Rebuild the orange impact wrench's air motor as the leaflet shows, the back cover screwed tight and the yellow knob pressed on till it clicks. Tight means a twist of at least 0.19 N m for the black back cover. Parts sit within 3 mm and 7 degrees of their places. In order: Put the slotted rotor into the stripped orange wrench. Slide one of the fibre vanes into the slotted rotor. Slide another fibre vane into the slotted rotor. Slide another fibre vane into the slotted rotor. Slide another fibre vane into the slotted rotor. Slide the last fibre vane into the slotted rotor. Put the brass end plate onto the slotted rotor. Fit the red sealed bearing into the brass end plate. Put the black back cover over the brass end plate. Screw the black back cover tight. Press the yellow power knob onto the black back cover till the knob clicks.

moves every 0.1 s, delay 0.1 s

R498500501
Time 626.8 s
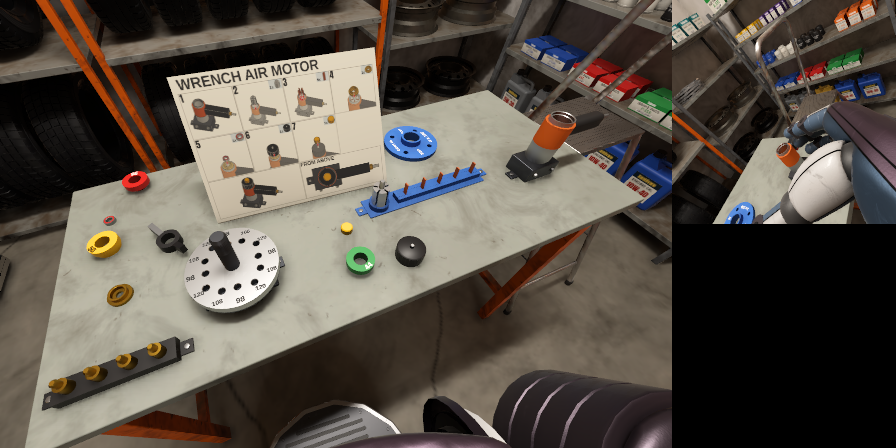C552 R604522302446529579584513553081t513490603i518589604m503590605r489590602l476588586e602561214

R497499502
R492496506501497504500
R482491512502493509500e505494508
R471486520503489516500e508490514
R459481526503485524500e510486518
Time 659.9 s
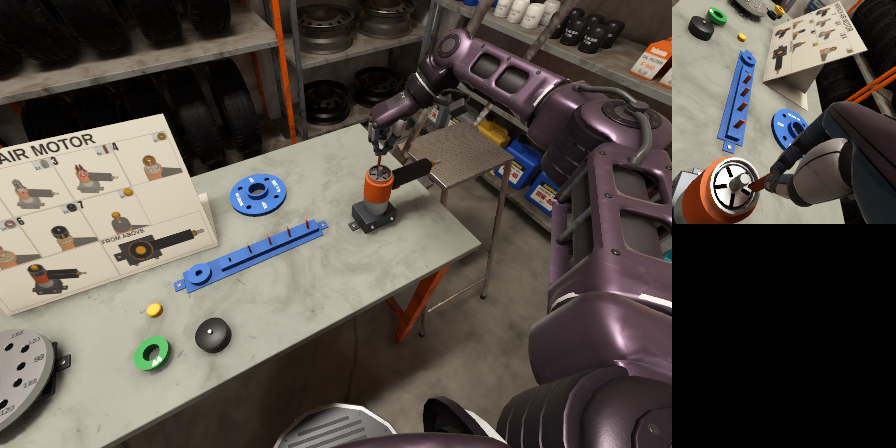C552 R522591373494600499401494491000t512534604i514546606m506537556r492534550l482534546e571548316

R499505499e501502499
R500505499
R499505498
R499505498
R499505499501500500500
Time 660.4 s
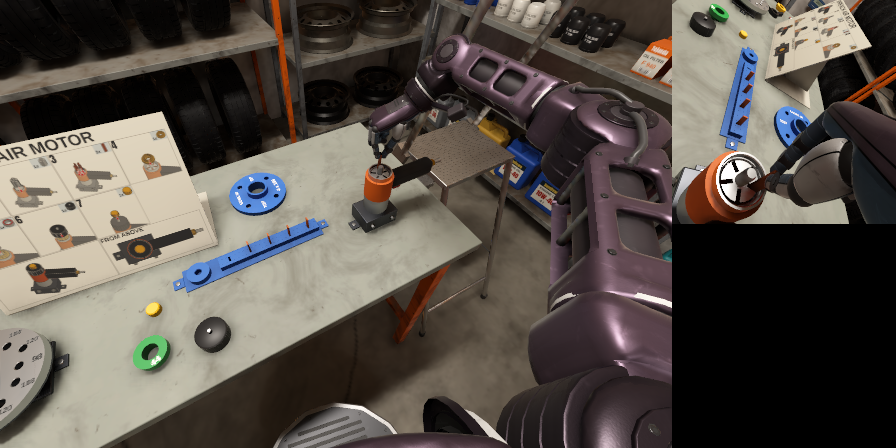C552 R522594373494600499401494491000t512534604i514546606m506537556r492534550l482534546e571548316

R500505499
R500505499
R499505498
R499505498
R499505499
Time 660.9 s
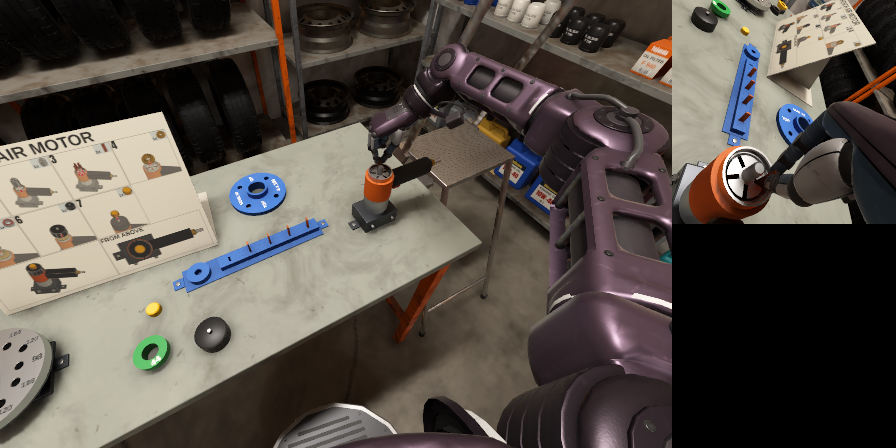C552 R522597373494600500401494491000t512534604i514546606m506537556r492534550l482534546e571550316

R499505499
R499505499
R499504498
hold
hold
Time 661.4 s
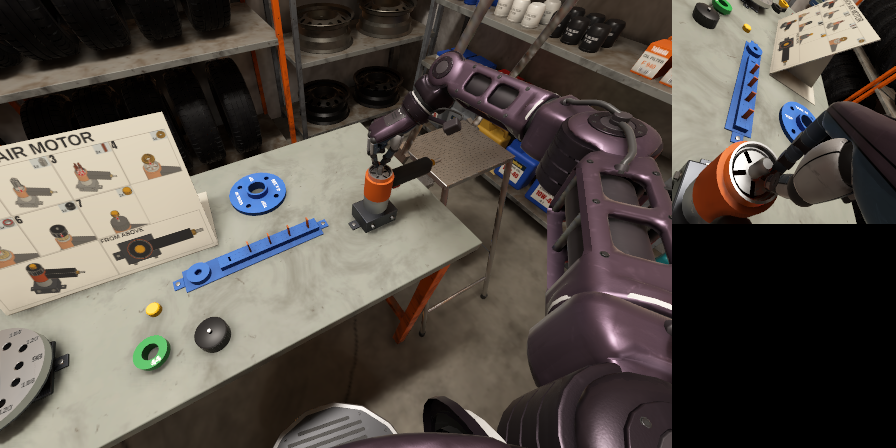C552 R522600373494600500401494491000t512534604i514546606m506537556r492534550l482534546e571551316

hold
hold
R500499499
hold
hold
hold
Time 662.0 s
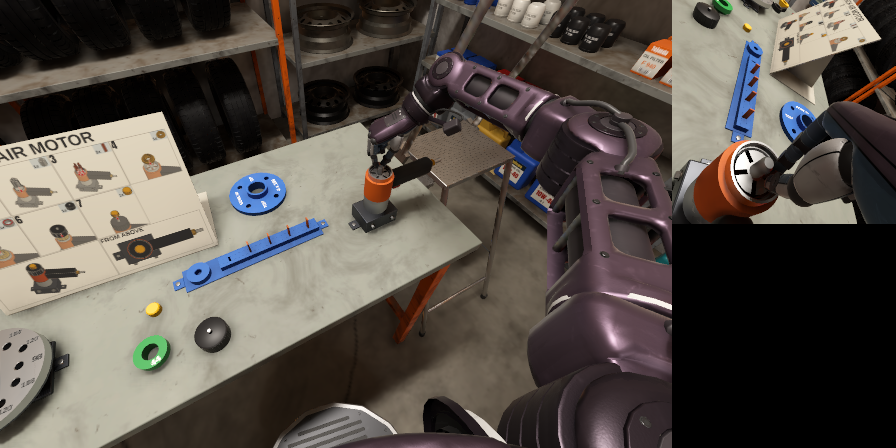C552 R522600373494600500401494491000t512534604i514546606m506537556r492534550l482534546e571551316

Rt501504499i501496499
R500498499t501500500i500499500
Rt500498500i500502500
R499495498t500496500i500504500
R496485497t500491500i499509499m500500502r500500501l500500501
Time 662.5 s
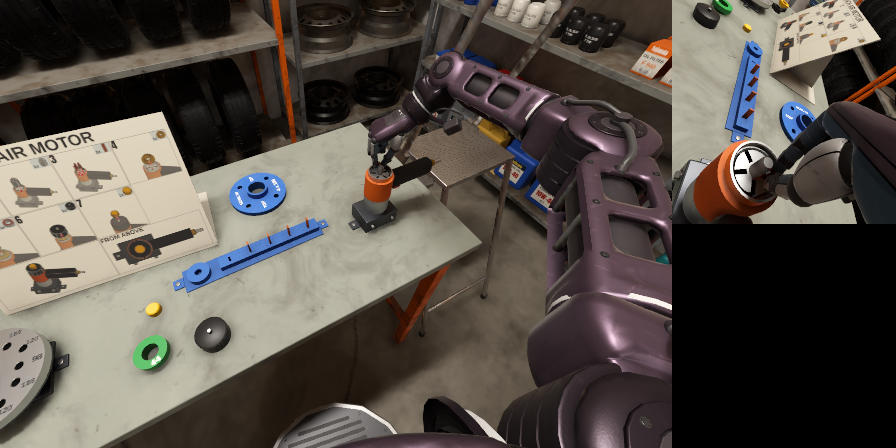C552 R522599373494600500401494491000t513533605i513547606m506537556r492534550l482534546e571551316

R490477495500499500500r500500502
R474483488500496500500i499504500r500500503l500500502
R457494480500494499500m500500502e490494506
R447501477500493499500e486496507
R446503476500492499500r500500502l500500501e481498509
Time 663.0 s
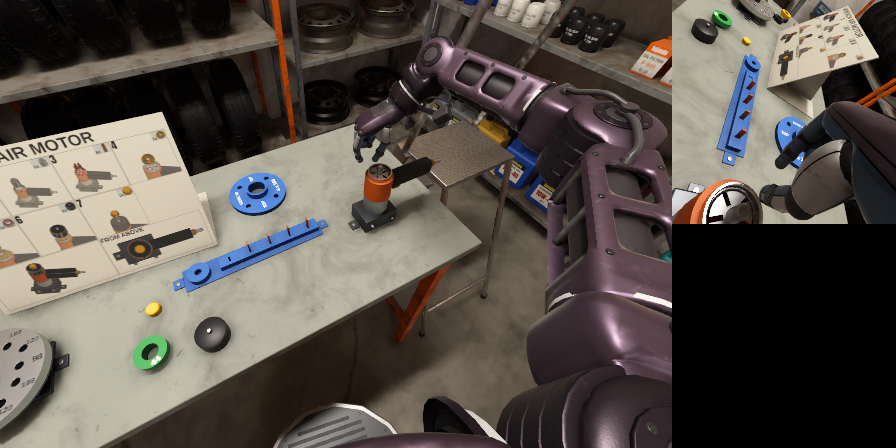C552 R512593368495600499401495486009t512524605i513555606m506537558r492534553l482534547e569548317

R447505476500492499500m500500502e477501510
R448507477501492499500e474501510
R448512477501492499500l500499501e472504508
R449517477500492499500m499500502l500499502e468508508
R451522478500492499500e464511508
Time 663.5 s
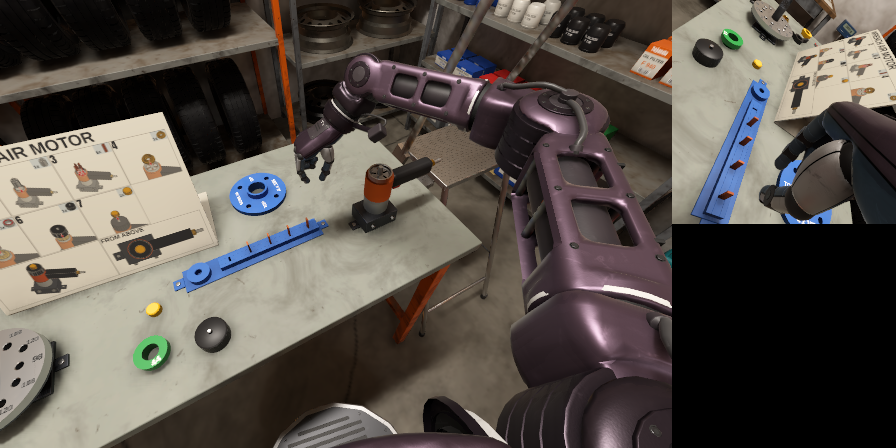C552 R485597357497600500404497472009t513524605i513554606m506537561r492534555l482534549e557548322

R454526479501492500500e464513506
R455531480501492500500
R458532481501493499500
R459535481500493499500
R461534482501493499500
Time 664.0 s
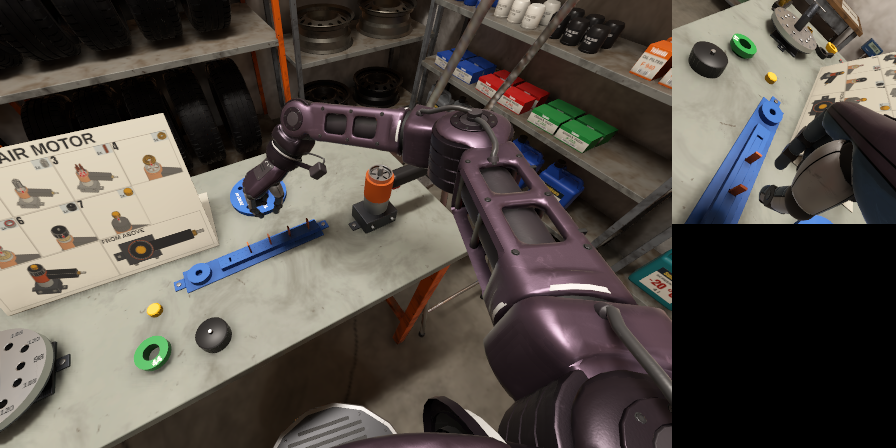C552 R462612347499600499409499459009t513524605i513554606m505537562r492534555l482533550e537556325

R472531487501495500500
R486526493e482512496
R496516497e493508498
R499505499e497502500
Re500500500
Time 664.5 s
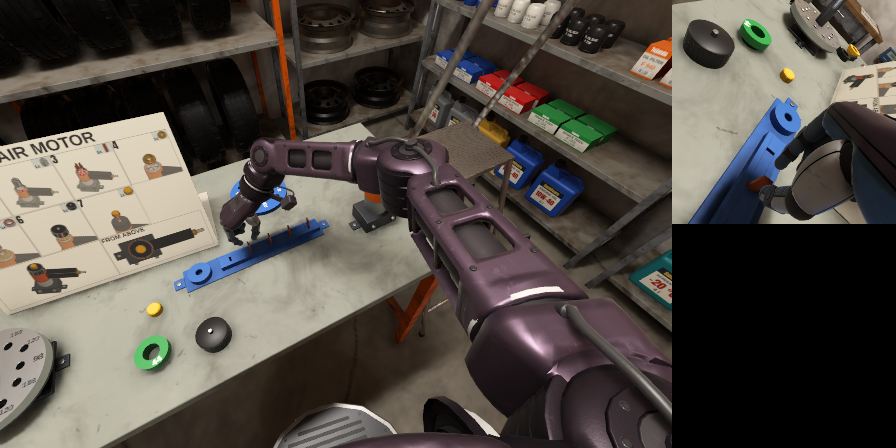C552 R450626342500600500412500453009t513524605i513554606m505537562r492534555l482533550e524564323

hold
hold
R499506498t500506500i501494500
R499512498
R499510498t500506500i501493500
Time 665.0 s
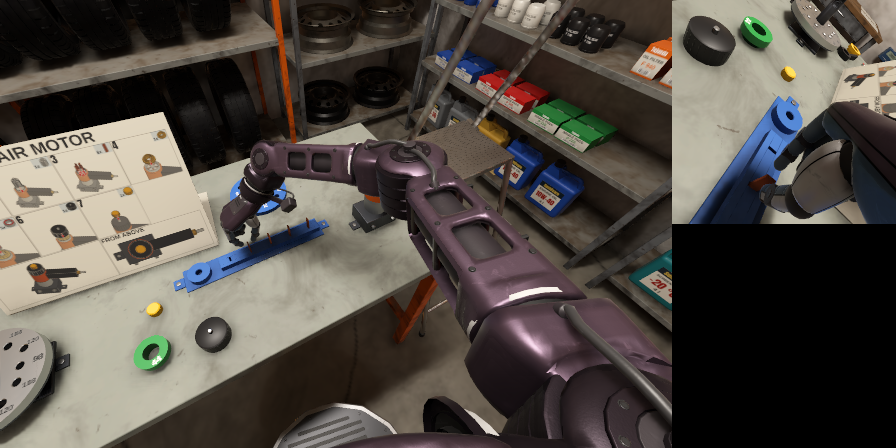C552 R450628342500600500412500453005t513527605i513552606m505537562r492534555l482533550e523565323

Rt500506500i500494500
Rt500505500i500494500
Rt500506500i501495499
Rt500504498i501495498
Rt501507497i502492497m501500498r500500498l501500498
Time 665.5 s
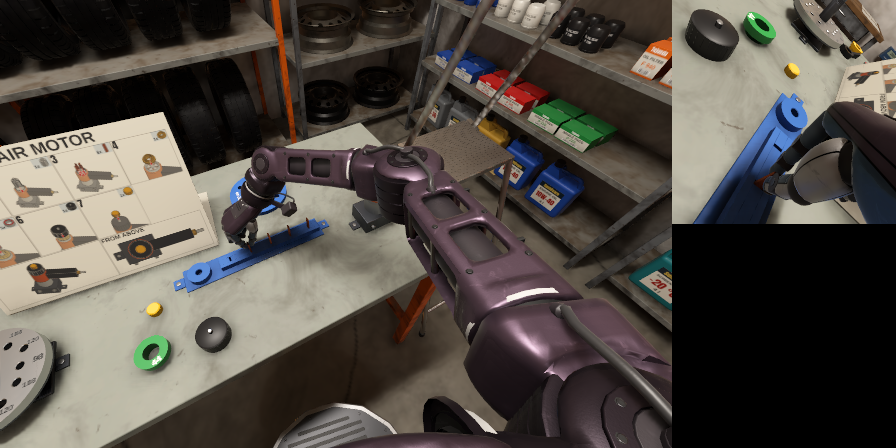C552 R450629342500600500412500453000t513533605i514545606m505537562r492534555l482533550e523567322

Rt501506497i501492497m501500497
Rt501508498i501492498r500500498
Rt501507498m500500497r500500498l500500498
Rr500500498l500500498
hold
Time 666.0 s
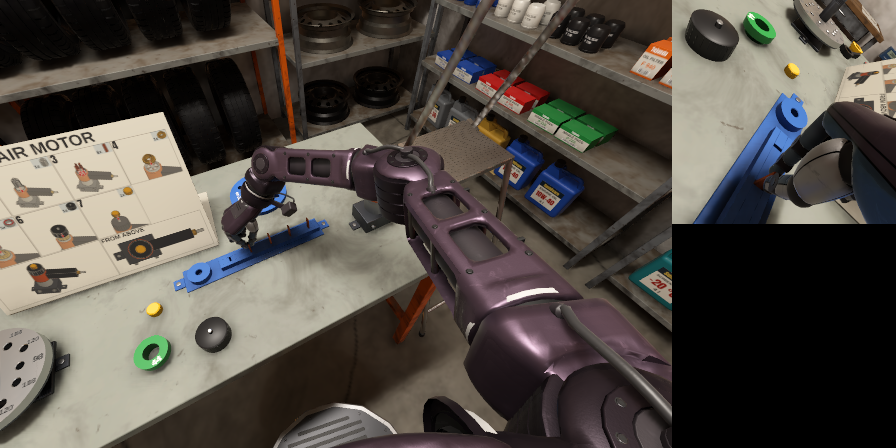C552 R450629342500600500412500453000t513533605i514544606m506537558r492534552l482533548e523567322

Rm500500498r499500498l500500498
hold
hold
R500486499
R502472500500501500500
R508459502500506500500
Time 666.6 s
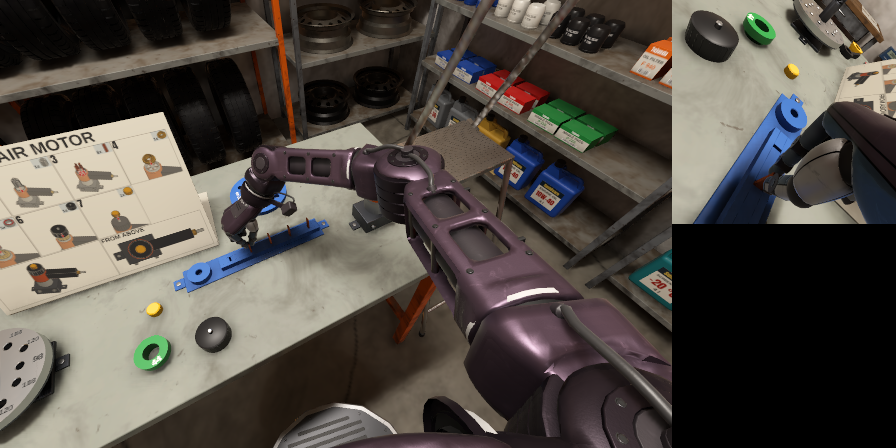C552 R450628342500600500412500453000t513532605i514544606m506537556r491534550l482533545e524566322

R515452504500511500500e529467508
R520448506500514501500e535463506
R523447507500516501500e537462503
R526450507499517501500e536465499
R529451509499519501500
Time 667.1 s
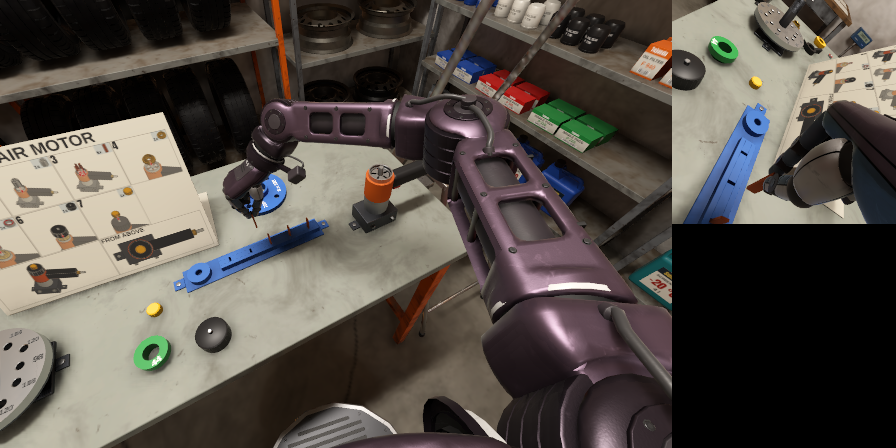C552 R458604345499600501404499471000t513532605i514544606m506537556r491534550l482533545e538549325

R535457511499519501500
R541465513500519501500
R548475515500520501500
R551485516500519501500e544490483
R553494517500518501500e541495482
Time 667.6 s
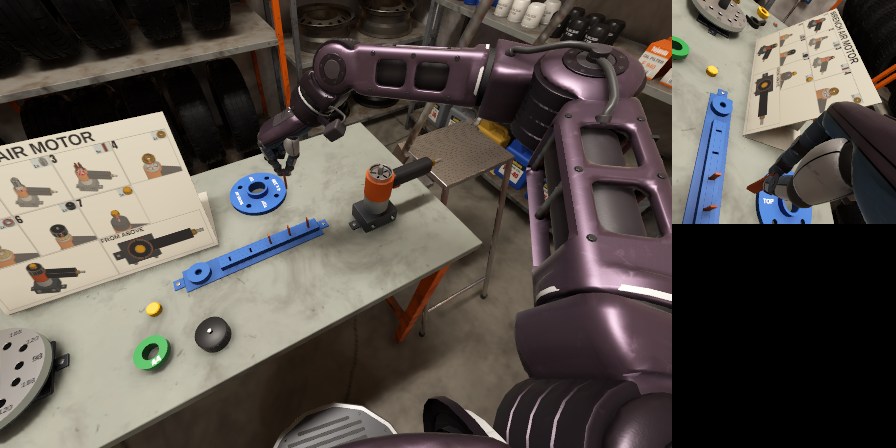C552 R477584351496600501400496505000t513532605i514544606m506537556r491534550l482533545e560536320

R554499518500517500500e538499481
R554502518499517500500
R553502517500517501500
R553504517500516501500
R550506516500515500500t502508497i501494498r500501499l500501499
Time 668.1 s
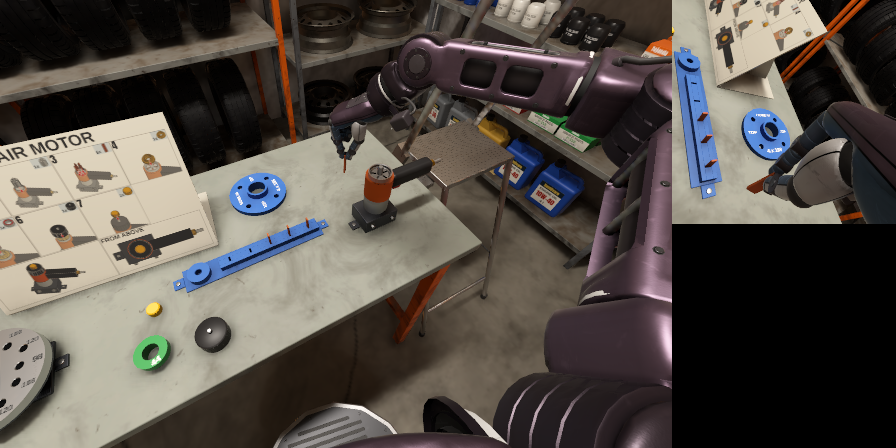C552 R505583361495600502407494536000t513532605i514544606m506537556r491534550l482533545e580536310

R534513511500511500500e515504488
R516518505500506500500e507503494
R504513501e503504498
R500505500
hold
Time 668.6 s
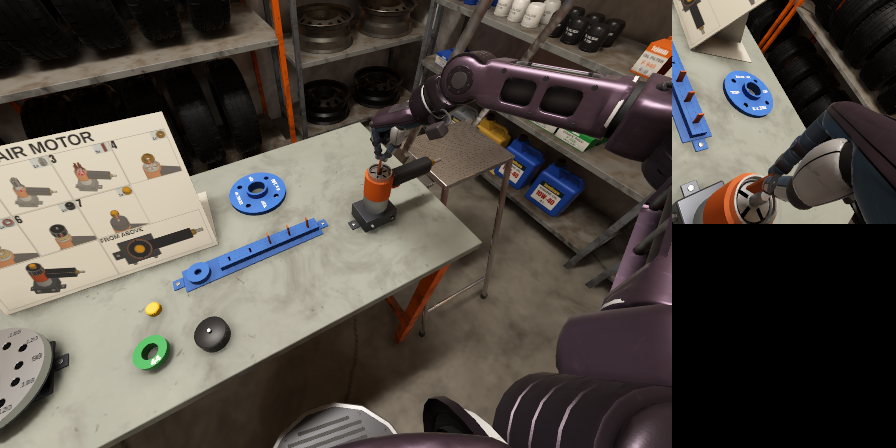C552 R521589366494600503414494551000t513532605i514543605m506537556r491535549l482534545e587539305

hold
hold
R499500498500501499500
R498502498500503499500
R498503499500504500500
R498504499
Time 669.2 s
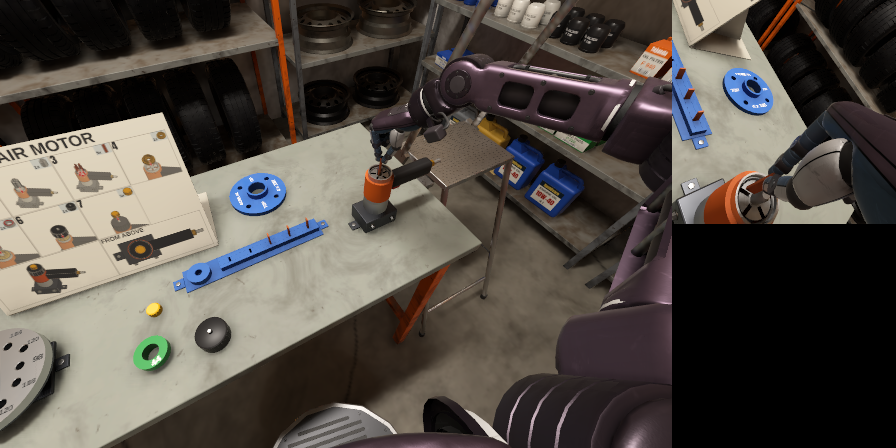C552 R521590366495600503415494552000t513532605i515543605m506537556r491535549l482534545e587540305

R499506499
R499506499
R499505499
R499505499
R499506498
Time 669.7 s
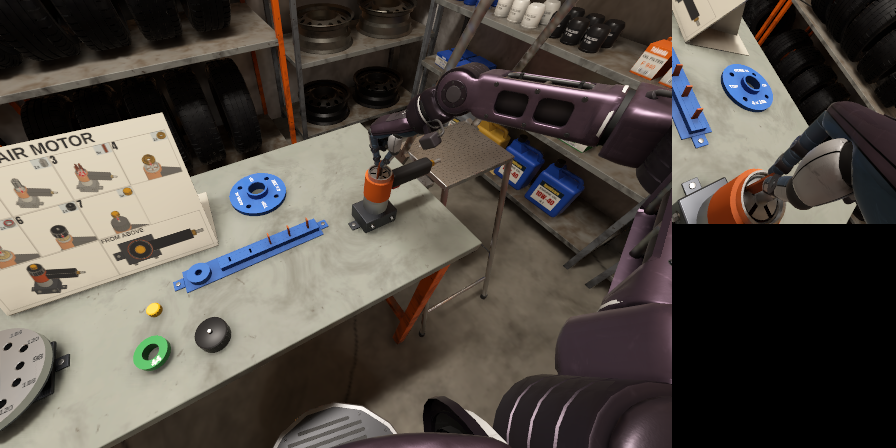C552 R521593366495600503416494554000t513532605i515543605m506537556r491535549l482534545e587540305

R499506499
R499505499
R499505499
R499505499
R499505499
